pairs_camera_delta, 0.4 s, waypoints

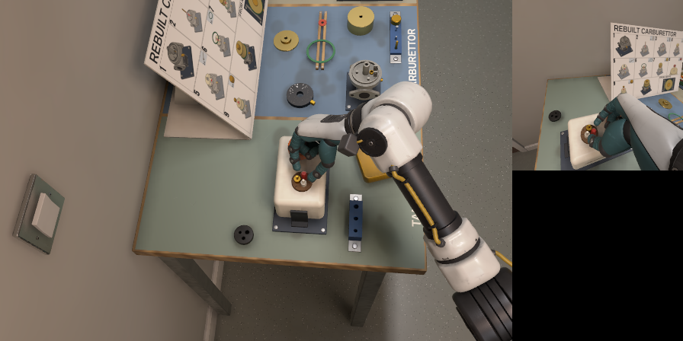R 86 -1 929, -20 71 68, -75 -56 36, 8, tips 15 30 124, 15 63 125, 6 44 74, -10 40 66, -21 39 60. Base. Camera 1815, -12 -42 -90

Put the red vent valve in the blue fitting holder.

position x=+0 y=+4 z=+8 rotation rx=-0.1 ry=+0.0 rz=+0.0 grip=+1 index index_x=+0 index_y=+1 index_z=+0 middle middle_x=+0 middle_y=+0 middle_z=+0 ring ring_x=+0 ring_y=+0 ring_z=-1 little little_x=+0 little_y=+0 little_z=+0 | base forward=+0 left=+0 turn_left=+0.0
